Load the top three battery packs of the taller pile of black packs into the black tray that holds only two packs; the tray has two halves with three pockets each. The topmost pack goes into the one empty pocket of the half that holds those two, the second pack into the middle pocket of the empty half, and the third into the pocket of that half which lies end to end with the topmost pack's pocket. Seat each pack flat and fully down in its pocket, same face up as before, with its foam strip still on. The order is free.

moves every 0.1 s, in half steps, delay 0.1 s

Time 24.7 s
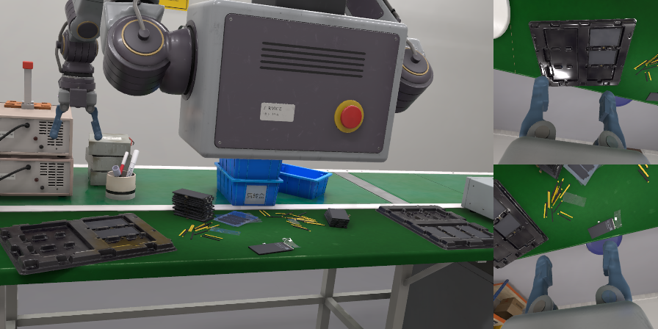C513 R494558548500600500595500531072e540467528 L410559527500600500595500531072e434461487

hold
B503496500
B510486500
B519472500
B526461500
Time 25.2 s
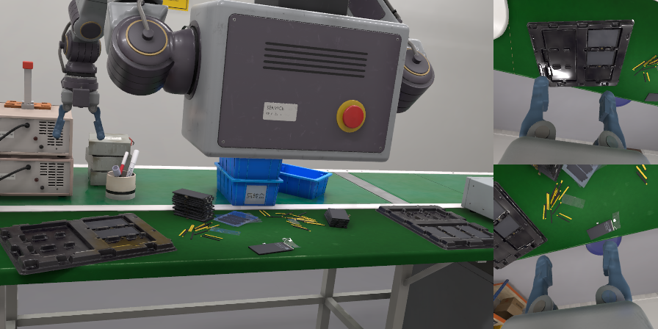C513 R498558553500600500595500531072e544467533 L414559532500600500595500531072e438461493

B530455500
B531456500
B527462500
B519472499
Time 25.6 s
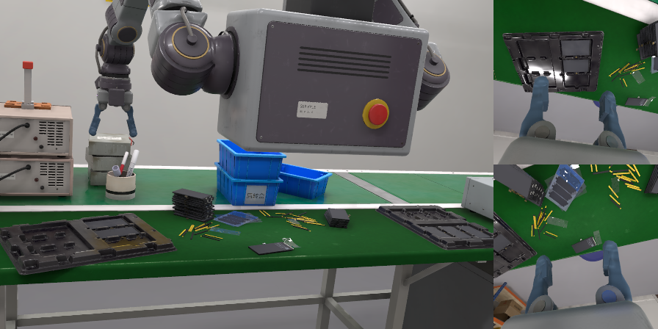C513 R512558571500600500595500531072e557467551 L428559551500600500595500531072e452461510

B510485499
hold
hold
hold
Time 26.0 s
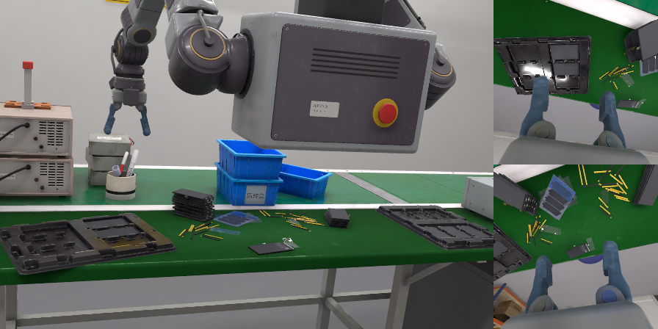C513 R514558574500600500595500531072e560467554 L430559554500600500595500531072e455461514

hold
hold
hold
L523508517500488500500
L549518537500472500500
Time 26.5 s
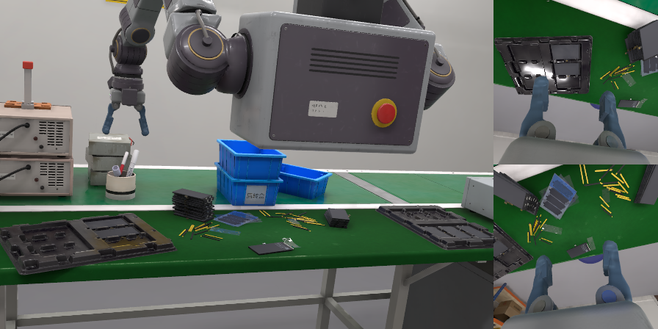C513 R514558574500600500595500531072e560467554 L430559554500600500595500531072e455462514

L582532565500452500500
L607540584500438500500
L623546596500430500500
L632552600502426499500
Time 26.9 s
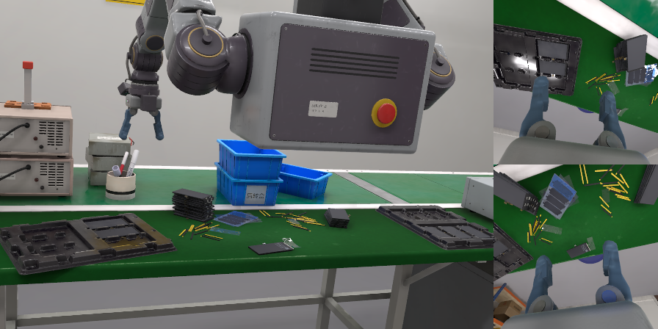C513 R514558574500600500595500531072e560467554 L443564564500600500584501555072e458467522

L629564599502430499500
L624576593502436499500
L604590578502450499500
L587598563502464499500
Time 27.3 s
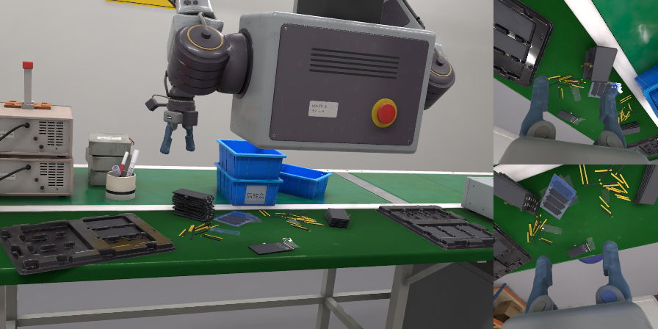C513 R514558574500600500595500531072e560467554 L463575580500600499557501582072e465481533

L562596544502478499500
L541582530
L523554517
hold
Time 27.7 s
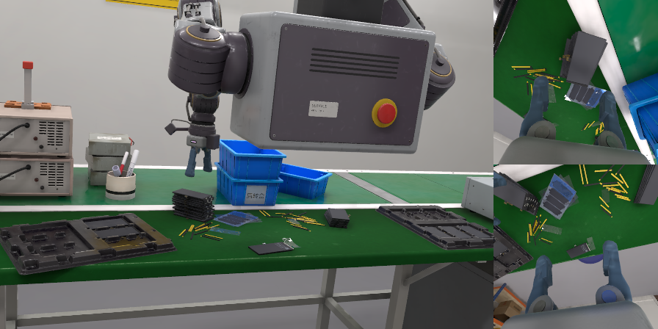C513 R514558574500600500595500531072e560467554 L473589587500600499546501589072e470495539

L502510504503500501500
hold
L500502500
hold
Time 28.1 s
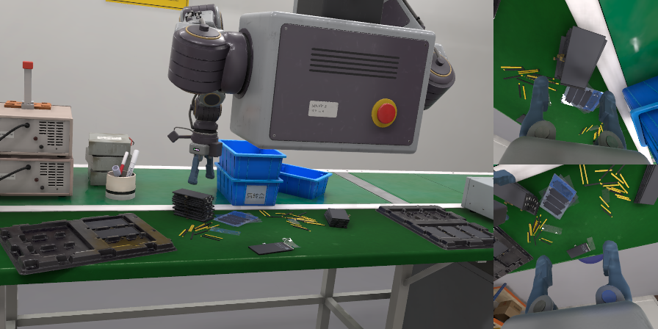C513 R514558574500600500595500531072e560467554 L474591588500600500546500589072e470496539

L500512500500500500490
L497530499
L497544499500502500500
L499546498
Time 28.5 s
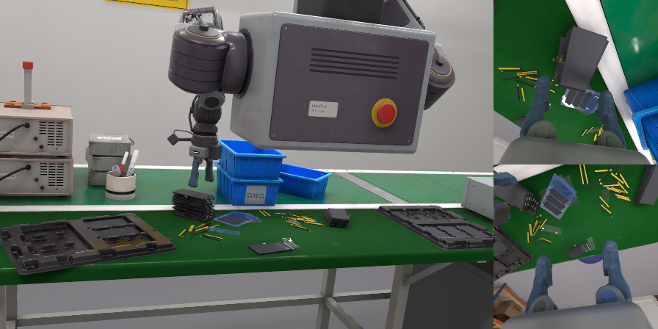C513 R514558574500600500595500531072e560467554 L474594588500600500546500589063e470497540

L500542500
L500536500
L500528500
hold
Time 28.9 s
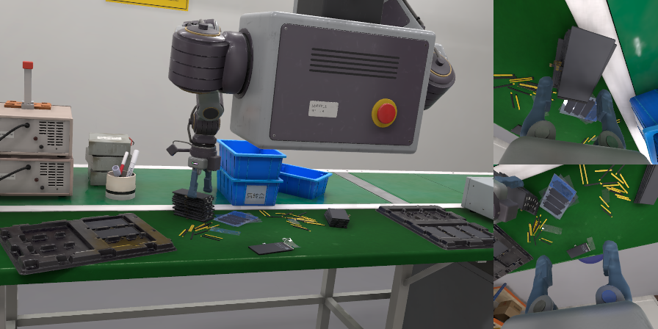C513 R514558574500600500595500531072e560467554 L474601587500600499547500588062e470504541

hold
L500502500
L500500500500500500476
hold
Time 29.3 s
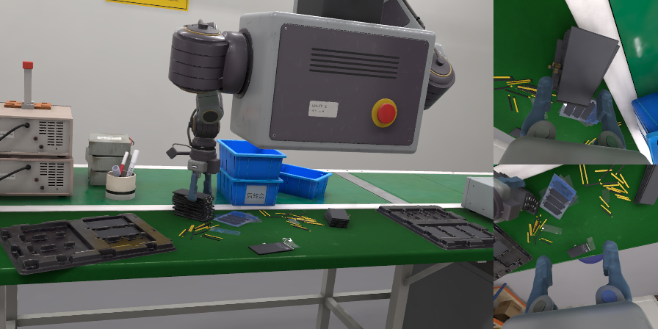C513 R514558574500600500595500531072e560467554 L474602587500600500547500588062e470505541

L500500500
hold
hold
hold
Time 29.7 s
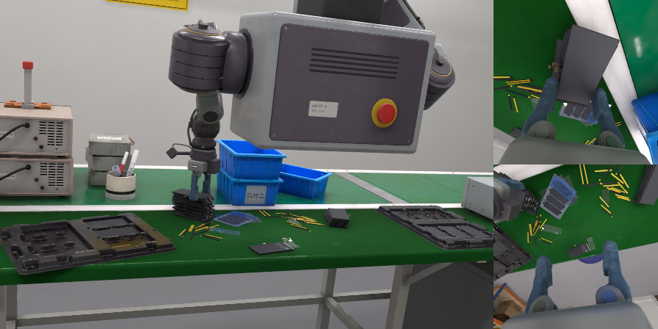C513 R514558574500600500595500531072e560467554 L474602588500600500547500588047e470505541

hold
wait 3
L497480495500498500500
L492462484500492500500
L475460452499476498500
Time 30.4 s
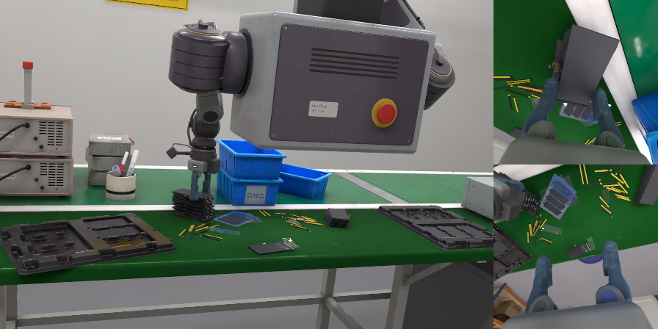C513 R514558574500600500595500531072e560467554 L474602587500600500547500588046e470504541

L461472417498456496500
L446488384498440492500
L440496364497432490500
L438500356498428488500
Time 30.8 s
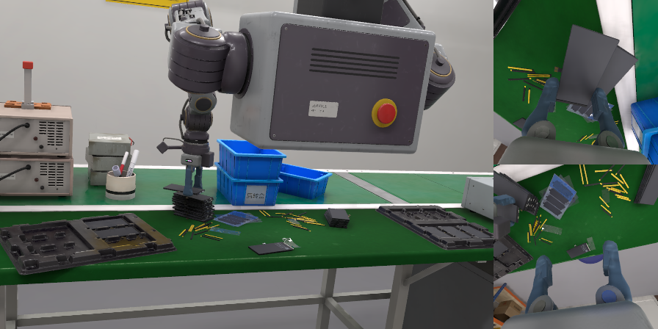C513 R514558574500600500595500531072e560467554 L468597577502600500529499596046e462493538

L437502355499426485500
L437504355500424482500e382476426
L435508356500424479500
L439512358502426478500
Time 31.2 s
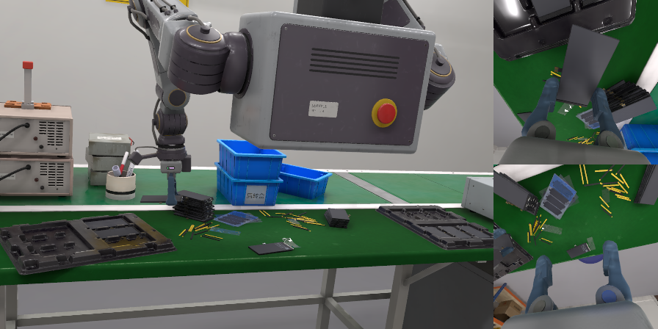C513 R514558574500600500595500531072e560467554 L458597554509600502488499599046e443487528

L444516367506432481500
L456520390504446486500
L469522419503462492500
L482518453501478497500
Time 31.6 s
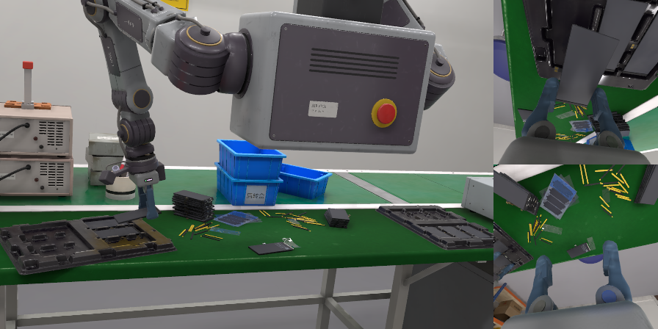C513 R514558574500600500595500531072e560467554 L448599533517598510452499588046e425487512

L491510478
L495504491500496500500
hold
hold
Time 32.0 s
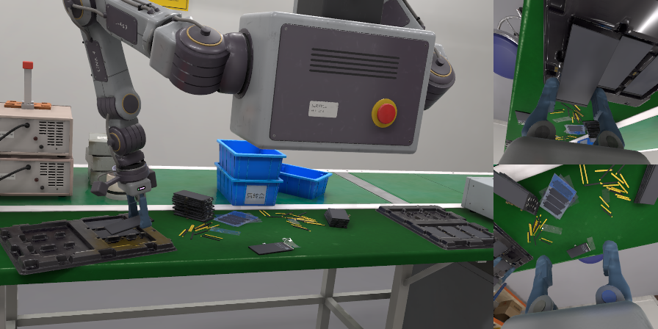C513 R514558574500600500595500531072e560467554 L446601527518598512443500582046e421490507

hold
L503516505500498500500
L504534507
L504544507
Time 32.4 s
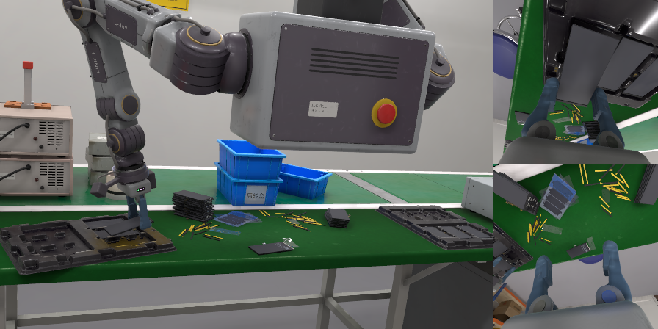C513 R514558574500600500595500531072e560467554 L446603527518598512443500582046e421492509

L502540504
L498528501
L496516500
L496508500
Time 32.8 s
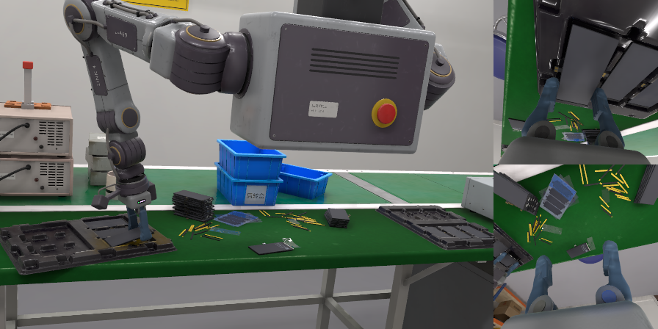C513 R514558574500600500595500531072e560467554 L446609527518598512443500582046e421497511

L497504499500500500511
hold
hold
hold
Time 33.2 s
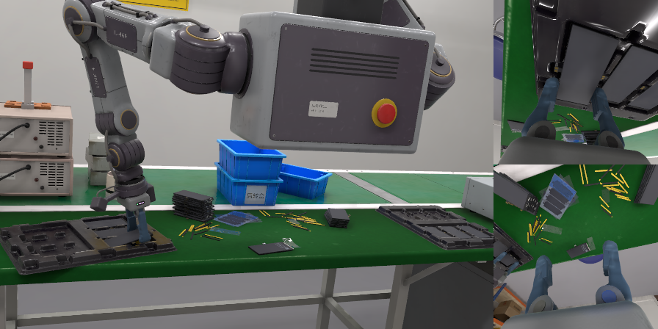C513 R514558574500600500595500531072e560467554 L446609527518598512443500582051e421497511

hold
hold
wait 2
L502476504500502500500
L507450514498508501507
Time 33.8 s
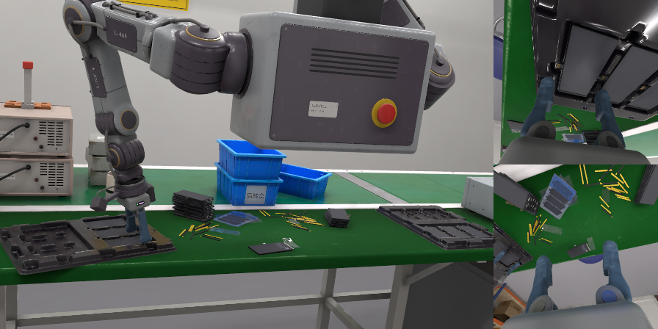C513 R514558574500600500595500531072e560467554 L446609527518598512443500582057e421497511

L522428545497524504500
L536424578496540509500
L551434609495556512500
L560448627494566514500
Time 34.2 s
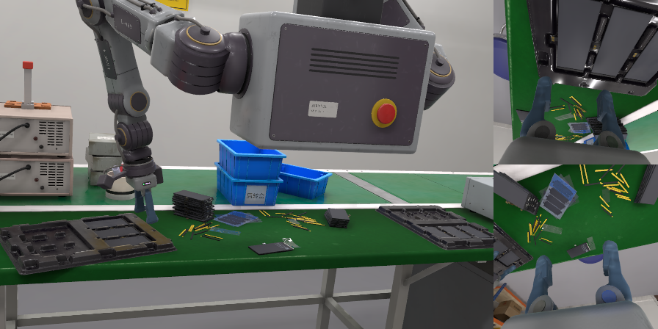C513 R514558574500600500595500531072e560467554 L450597537516598508458499591064e429486516

L565468636495574516500
L568482638497576515500
L570492642499578516500
L570498642501576515500
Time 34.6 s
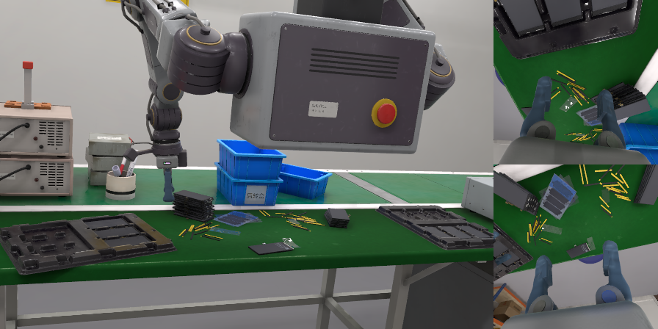C513 R514558574500600500595500531072e560467554 L460593559509600500499500600064e448485530

L569502640503574514500
L565506633505568513500
L554510612505556509500
L542512584505542504500
